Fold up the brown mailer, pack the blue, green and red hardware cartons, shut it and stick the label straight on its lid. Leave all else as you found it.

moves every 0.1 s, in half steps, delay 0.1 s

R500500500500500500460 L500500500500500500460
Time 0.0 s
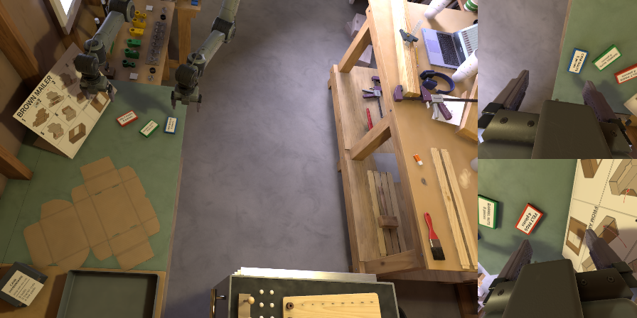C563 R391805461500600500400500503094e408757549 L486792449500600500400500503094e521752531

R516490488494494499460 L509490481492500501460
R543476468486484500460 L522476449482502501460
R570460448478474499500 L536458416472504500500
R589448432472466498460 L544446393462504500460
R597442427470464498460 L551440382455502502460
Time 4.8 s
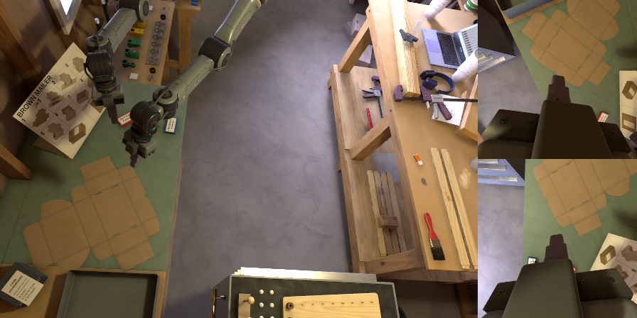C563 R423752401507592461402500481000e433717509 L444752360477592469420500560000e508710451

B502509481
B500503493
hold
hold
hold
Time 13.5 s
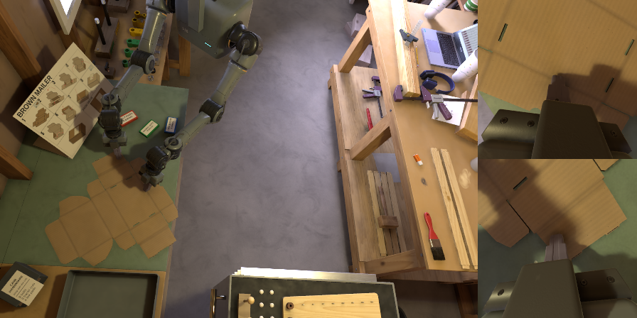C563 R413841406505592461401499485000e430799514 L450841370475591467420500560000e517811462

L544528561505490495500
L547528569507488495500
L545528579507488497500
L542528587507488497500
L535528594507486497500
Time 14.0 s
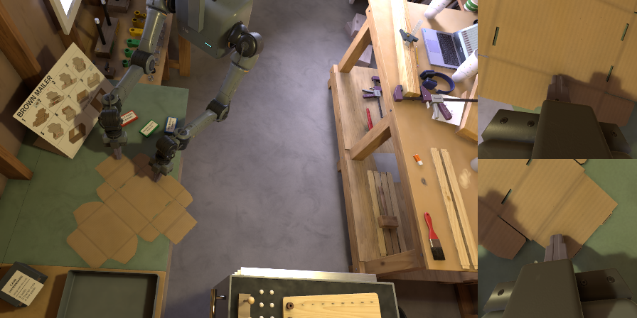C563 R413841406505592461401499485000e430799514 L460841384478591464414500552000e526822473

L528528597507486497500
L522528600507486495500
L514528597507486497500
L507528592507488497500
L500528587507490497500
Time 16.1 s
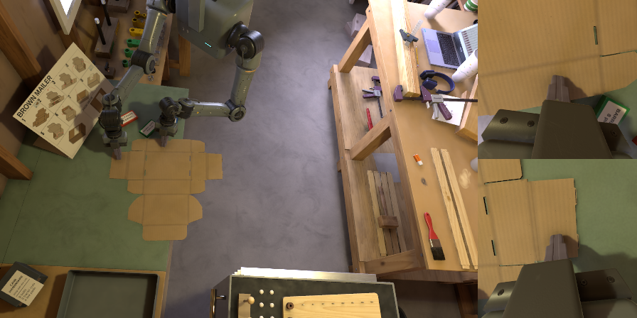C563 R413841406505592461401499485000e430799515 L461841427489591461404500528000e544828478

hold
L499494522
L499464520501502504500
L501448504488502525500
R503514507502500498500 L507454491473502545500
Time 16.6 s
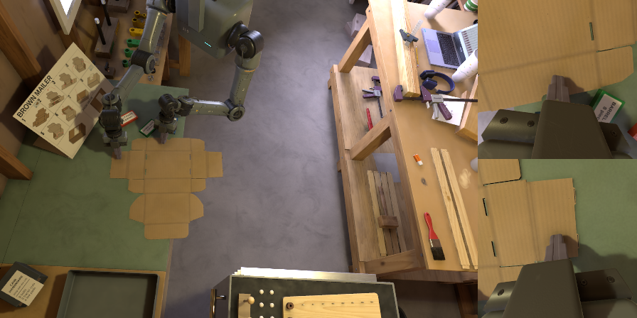C563 R413841406505592460401499485000e430799514 L460836430485591460404497529000e545829479

L522462489468500554500
L532462490465500558500
L542462488465502560500
L553464485465502560500e646472553
L558466488465500560500
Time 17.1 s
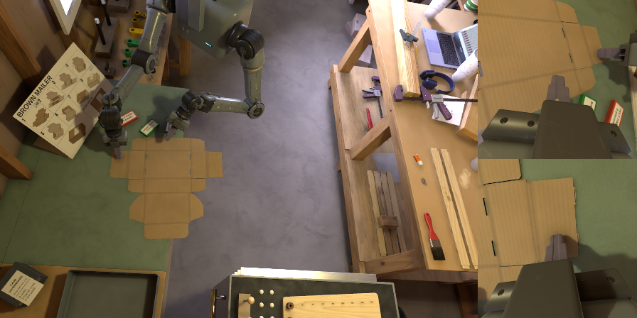C563 R413841406505592461401500485000e430799514 L468825425445556438416459537000e580827490

L563464483463500559500
L561470485463502559500
L561476485467502558500
L570484478488504553500
L578496467513510546500
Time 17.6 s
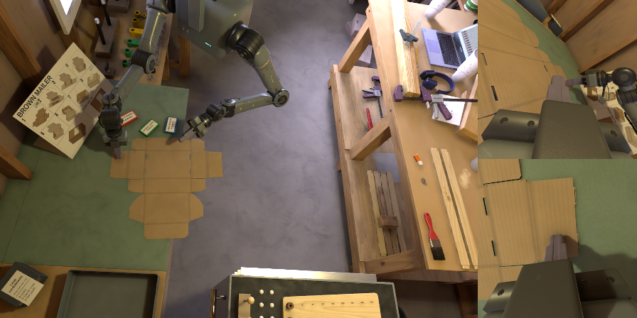C563 R413841407505592461401499485000e430799514 L484817420429500430447434553000e604816502

L582508447535516539500
R503510505 L585514431547520535500e560428460
R503488505 L582518421552522534500e545436456
R508464503500500500540 L579522414554522534500e522456457
R521462497494502499540 L565526412556520534500e501480454
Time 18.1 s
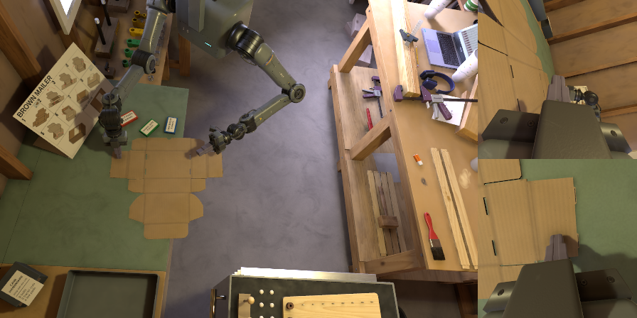C563 R414839407506592461401500485000e431799514 L507820402419498442483405527000e617799492

R541482496488502498540 L551530410554522532500e486496445
R571496496486502498540 L538540417556526520500e477490424
R594500495486504498540 L529548425555530508500
R588498495488504498540 L521546440548528501500
R571500496492502499540 L513544455538524500500
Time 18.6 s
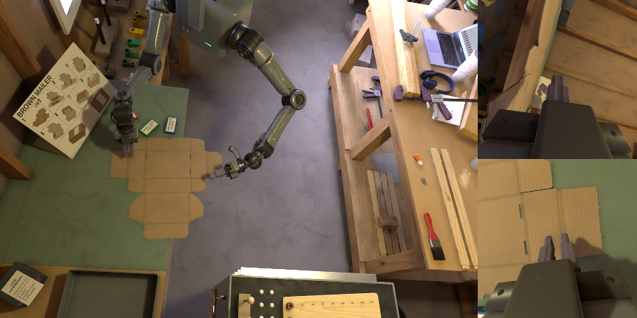C563 R431835406505587451401500488029e440808519 L518830380407506465502403476000e610796471

R563500499494500499529e511512510 L507546465535520499500
R575500499492500499500e503510508 L501558476528516500500
R593500497490502499500e506512511 L494572489522512501500
R604500497488502496500e512512512 L478564499512508500500
R601500499486502496500e505508509 L464538501
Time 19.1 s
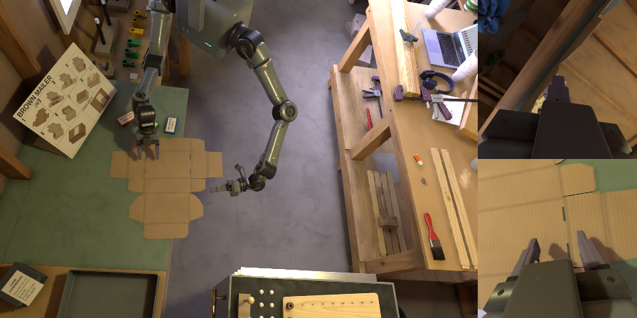C563 R453834405505582444400499490066e443811522 L518846373402513483497413450000e595796455

R583504498486502498500e495506507 L450520499500500498500
R557508496486502498500 L440510497
R531520496490502499500 L436502495
R510534499 L436502495
R500536502 L440502493
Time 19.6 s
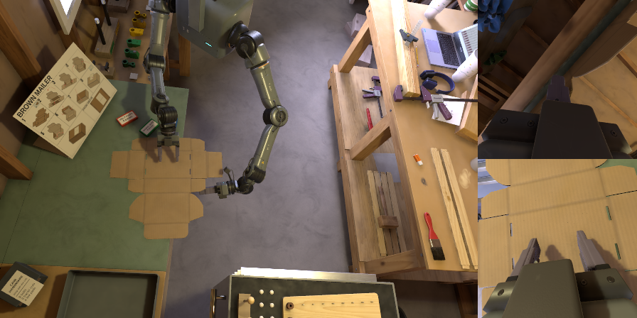C563 R470838404504576435400499492066e441813524 L503849373402513484496414450000e586800452

R497532506 L446500494
R499526506500500500500 L464500495
hold
R499526506 L499502504
hold
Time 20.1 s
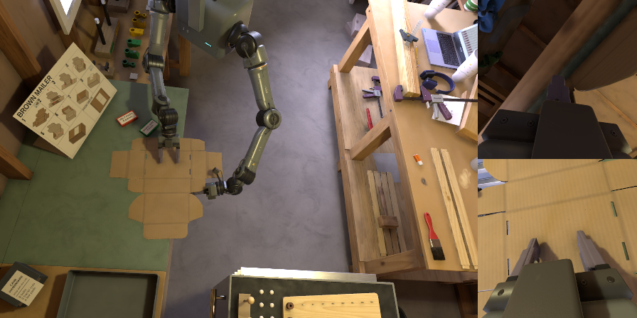C563 R470840404505574433400500493065e440814526 L494849371402514484496413450000e582801451

hold
L498480502496504497500
L496458499493506495500
L498448502489508492500
L501444510485510492500
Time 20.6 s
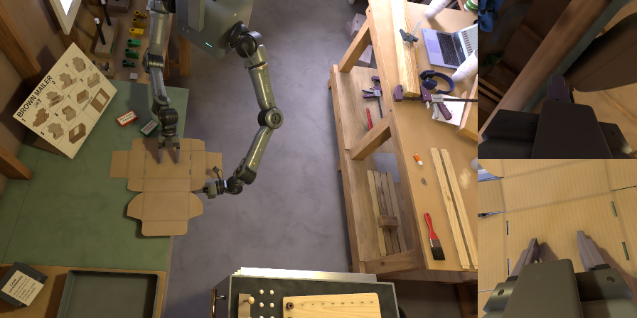C563 R470840404505574433400500493065e440814525 L493843372402517488491412454000e584798449

L503446523485510492500
L501452535485510492500
L500460544485510494500
L499468550485512494500
L498482554485512492500
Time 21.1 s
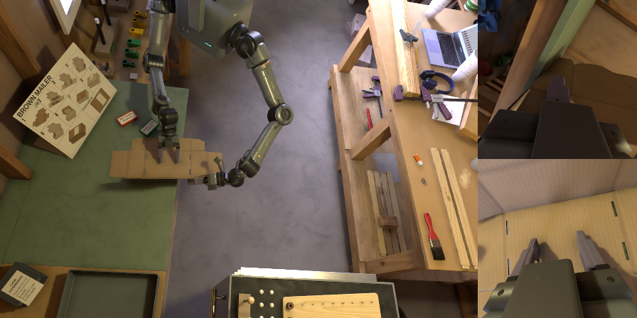C563 R470840404505574433400500493065e440814526 L493832380403523494480407470000e595791452

L498494556485512492500
L498504552489512494500
L500512542492510497500
L500512526
L503508508502502500500
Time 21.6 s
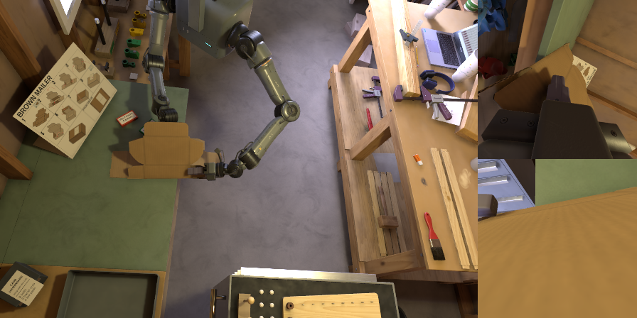C563 R470840404505574433400500492065e440814526 L492831390404527498473405482000e601789455

L505500479512496504500
L507498449517488507500
L511510439515488508500
L517522450511494506500
L544520476498502498500
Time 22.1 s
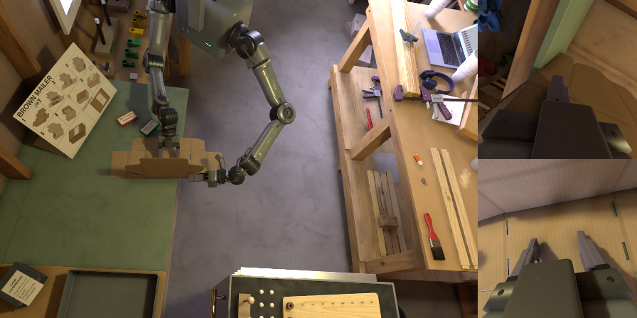C563 R470840404505574433400500492065e440814526 L494833379403522495480407470000e594791451

L569512500483510490500
L557510510480504483500
L527504512481492479500
L510502518483484475500
L509496520485480476500
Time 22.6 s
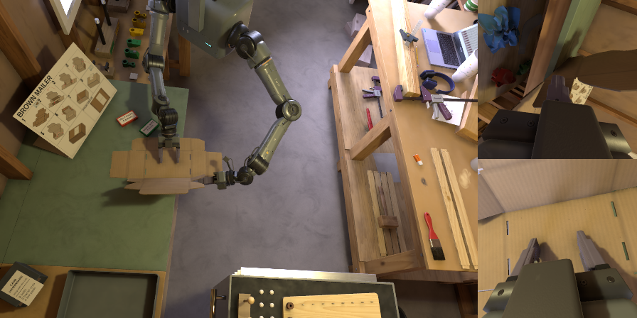C563 R470840404505574433400500492065e440814526 L505834380408537488465408485000e604784455

L509492522485478476500
L506490525485480476500
L497488534488484482500e531448511
L486488542494490489500
L465488543497496495500
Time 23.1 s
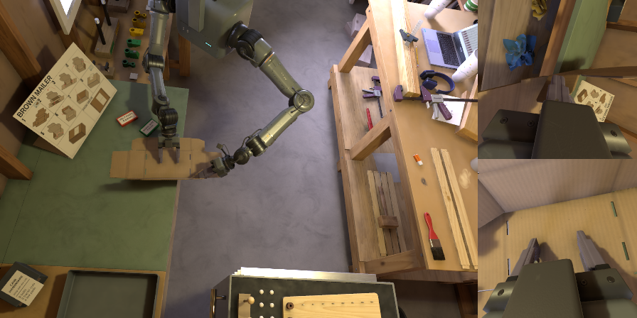C563 R470840404505574433400500492065e440814526 L505832387420551468450414488000e614772459

L446488537498498500500
L435496517
L434500496
L443508478
L455512463
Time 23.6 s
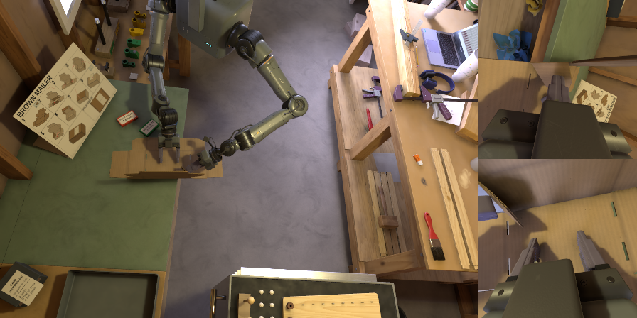C563 R470840404505574433400500492065e440814526 L489830389420551467450414488000e605785456

L471514461
L487512466
L497508481
L502504500
L512494528
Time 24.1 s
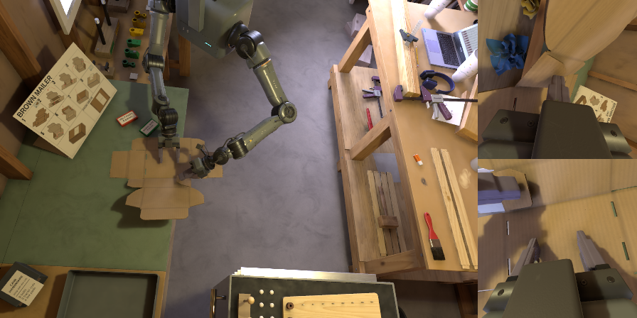C563 R470840404505574433400500492065e440814526 L484833382420550467450414489000e598791453

L525488550
L545490549
L560494535e558436520
L568496520
L567498514
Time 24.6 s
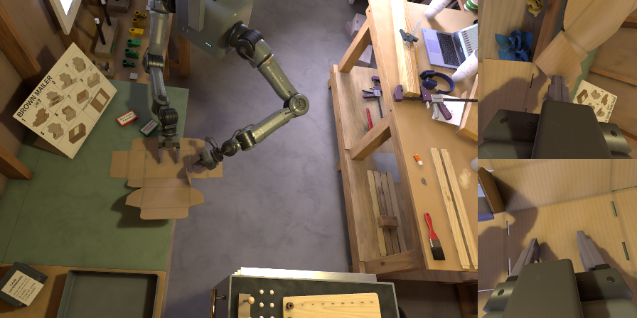C563 R470840404505574433400500492065e440814526 L497830392420551467450414488000e612776459

L550498533503496507500
L530492561504492515500
L515492591505490519500
L509494608507490521500
L506502614507488521500
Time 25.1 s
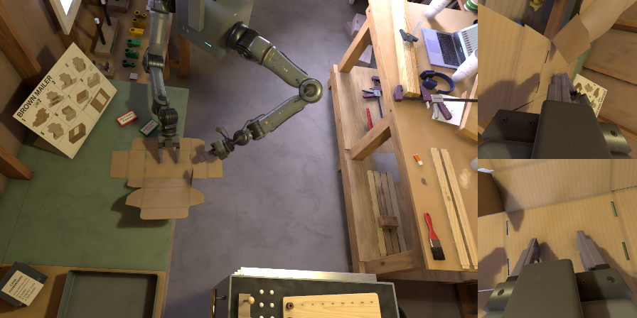C563 R470840404505574433400500492065e440814526 L505828410417542464462409481000e615747456

L506510612507486521500
L505514594505488519500
L502514567502492512500
L501508536501496508500
L502504514
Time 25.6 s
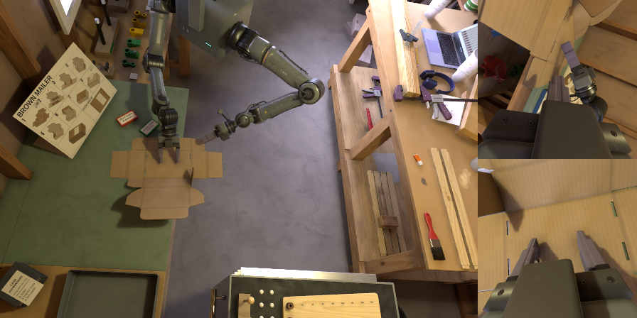C563 R470840404505574433400500492065e440814526 L506831431415532457477406475000e618755460

hold
hold
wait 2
L501502504
L501504506
hold
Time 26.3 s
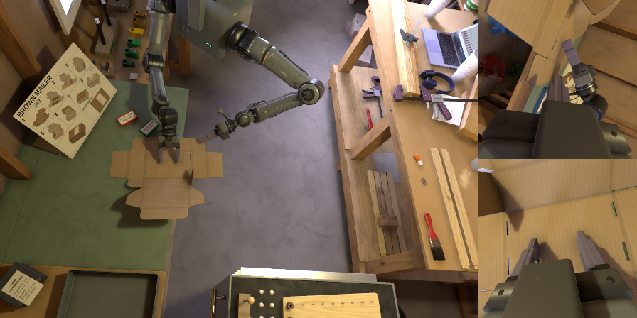C563 R470840404505574433400500492065e440814526 L506831432415531458478406475000e618756460

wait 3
R497528506
Re498492500 Le501500504
Re498484502 L502502502e505502509
Re500480502 Le506506513
Re500476502 Le506506515
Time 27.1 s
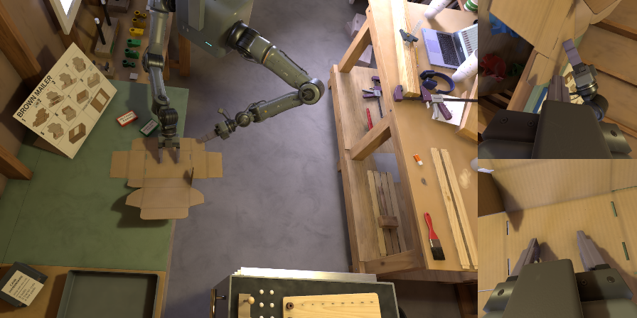C563 R470840404505574433400500492065e440811526 L506831432415531458478406475000e619757462

Re500472502 Le508506517
Re500468502 Le507506521
Re502466502 Le505504521
Re502462500 Le503502521
Re504460501 Le501502520
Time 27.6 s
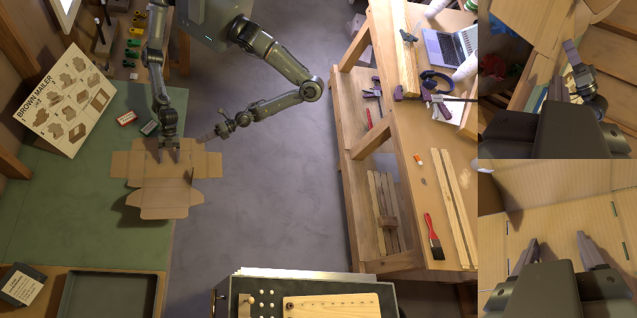C563 R470840404505574433400500492065e440802527 L506831432415531458478406475000e620758467

Re504458499 Le499500520
Re507458497 Le497498520
Re508458497 Le497496520
Re509456495 L504502503e495494518
Re511456494 Le494494515
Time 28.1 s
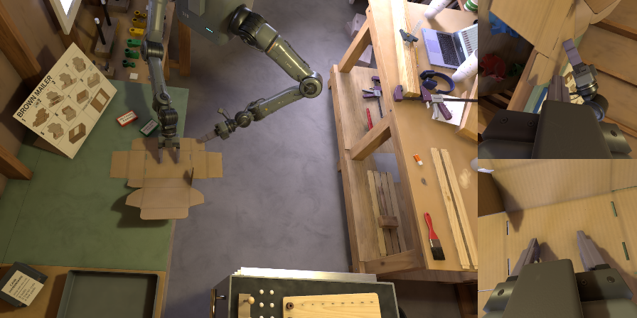C563 R470840404505574433400500492065e440790527 L506831432415531458478406475000e619757473

Re511460494 Le494494515
Re511462492 Le494494513
Re513464492 Le493492509
Re513468492 Le495492507
Re511474492 L502500500e495494507
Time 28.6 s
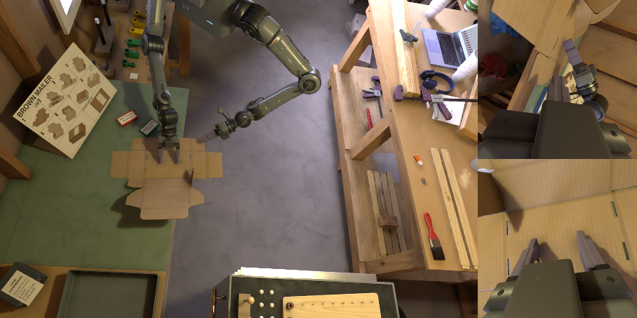C563 R470840404505574433400500492065e442781526 L506831432415531458478406475000e617756476

R497526508 L502498502e497494506
hold
hold
hold
hold
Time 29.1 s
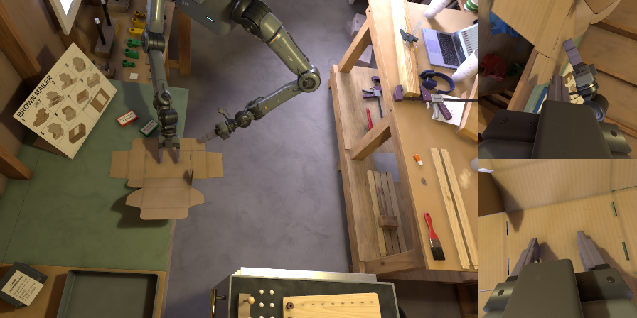C563 R470840404505574433400500492065e443779525 L506831432415531458478406475000e617755477

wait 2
L500500502 B500500501
R493526507 L498500502 B500499502
R493526507504502501500 L498500502500502500500 B500499503
R491526509 L496500501 B500499504
R489526508506502501500 L496500499500502500500 B500498505
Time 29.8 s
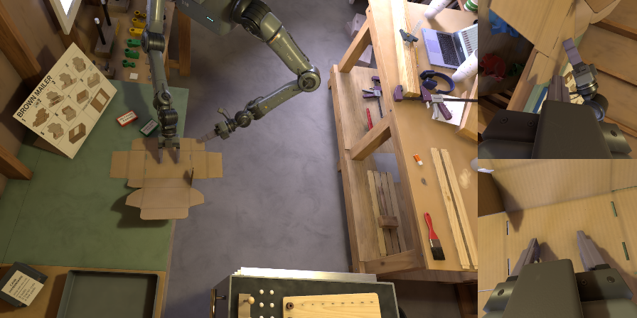C563 R470840404505574433400500492065e442779525 L506831432415531458478406475000e617756478

R486526510506504501500 L494502499 B500498507
R484526510504504501500 L492502501502504500500 B501498508
R482526512504504501500 L492502501 B501498509
R482526510504504501500 L490500499500504498500 B500497510
R480526509504504501500 L488500500500504498500 B500497510
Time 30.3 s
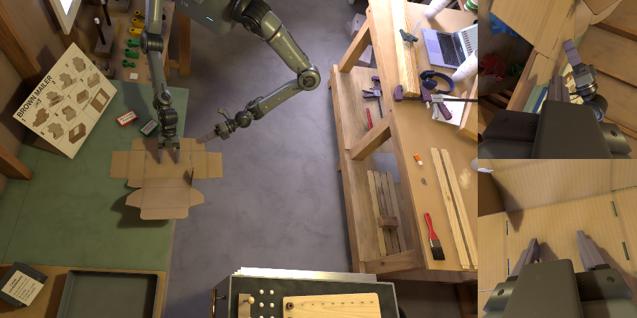C563 R470840404505574433400500492065e441780525 L506831432415532458478406474000e617756481

R478526511504506501500 L488500500500504500500 B501497511
R476526511504506501500 L486502500500506500500 B501496513
R474526510504506501500 L484502500500506500500 B501496514
R474526512506506501500 L484502500500506500500 B501496515
R472526512506506501500 L484500498500506500500 B501496515
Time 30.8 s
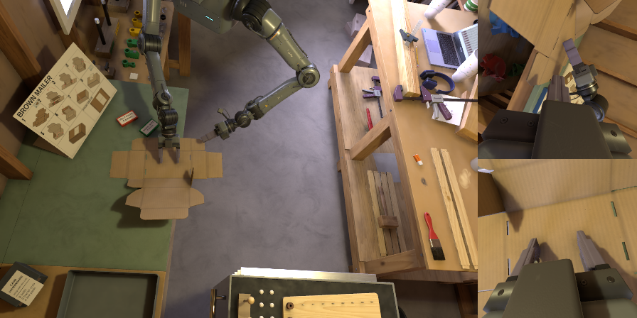C563 R470840404505574433400500492065e438781524 L506831432415532458478406475000e617758486

R470526512504506501500 L482500499500506500500 B500495516
R470526512504508501500 L480502499500508500500 B500495517
R468526514504508501500 L478502499500508500500 B501495518
R468526514504508501500 L480500497500508500500 B501495519
R466526513504508501500 L478500499500508500500 B501494520
